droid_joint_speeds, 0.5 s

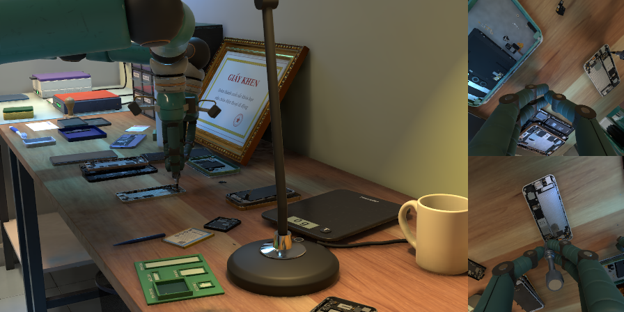R joints 115 54 -88 101 94 -77 1, 508 -98 64, 1 0 -100, 34 94 0, 3, tips 0 -10 145, 12 9 146, -12 12 145. L joints 105 34 -73 58 -79 91 -91, 563 42 38, -28 -12 -95, -70 -65 29, 0, tips 0 6 145, 12 -4 146, -12 -3 146. Torso joints 381. Base. Camera 71 -1256 391, 43 87 -25, 90 -45 -2

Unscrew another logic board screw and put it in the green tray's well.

[0.00, 0.00, 0.00, 0.00, 0.00, 0.00, 0.00, 1.00, 0.000, 0.000, 0.000, 0.000, 0.000, 0.000, 0.000, 0.000, 0.000, 0.00, 0.00, 0.00, 0.00, 0.00, 0.00, 0.00, 1.00, 0.000, 0.000, 0.000, 0.000, 0.000, 0.000, 0.000, 0.000, 0.000, 0.000, 0.000, 0.000, 0.000]
